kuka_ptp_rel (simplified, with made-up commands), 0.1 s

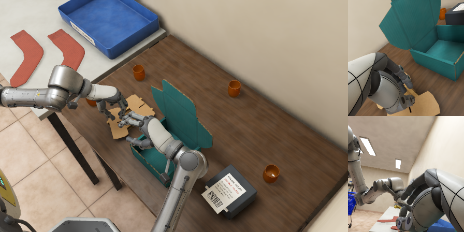R joints 15 22 -11 104 119 -78 -45, 456 -35 204, -40 81 -44, 23 55 81, 36, tips 14 25 134, 26 77 135, 7 77 135, -11 43 71. L joints 13 37 -43 129 20 -70 41, 498 118 93, -3 -18 -98, -92 40 -5, 12, tips 16 -36 134, 26 -65 135, 7 -64 135, -11 -44 72. Torso joints 812. Base. Camera 258 -559 1022, 34 47 -82, 74 -67 -7

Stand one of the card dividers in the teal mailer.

R: GRIP(36.2)
L: PTP_REL {A1 -0.09, A2 -0.12, A3 -0.30, A4 -0.07, A5 -1.00, A6 -0.65, A7 0.26}
L: GRIP(32.0)
L: SET_thumb({thumb_x -0.5, thumb_y 4.2, thumb_z 0.0})
L: SET_index({index_x 0.0, index_y -4.1, index_z 0.0})
L: SET_middle({middle_x 0.0, middle_y -4.4, middle_z 0.0})
